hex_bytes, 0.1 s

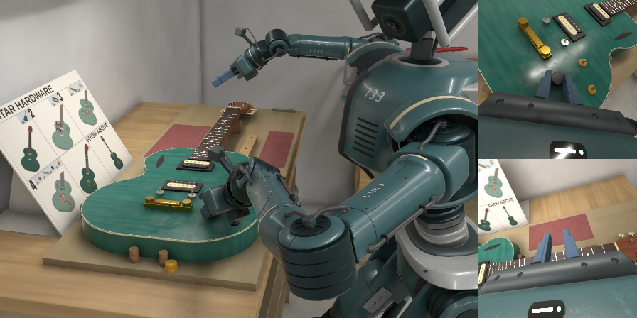R -59 406 1534, -80 57 17, 20 0 98, 23. L -52 528 971, -42 64 64, 83 1 55, 23. Base. Camera 616, 0 39 92, 100 -1 0

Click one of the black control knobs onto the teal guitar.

800800800800800800C9A8018008008017F57FAFFF800800800
